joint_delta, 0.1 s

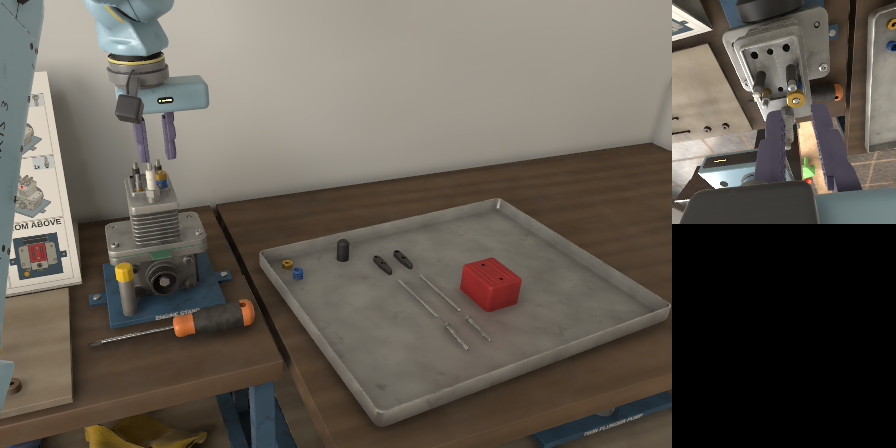R joints 28 29 10 88 -27 75 -38, 557 -196 209, 0 -1 -100, 1 -100 1, 21. Torso joints 479. Base. Camera -201 -146 507, 81 -33 -48, -36 -93 3

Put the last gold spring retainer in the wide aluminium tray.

R502506500502506493504500
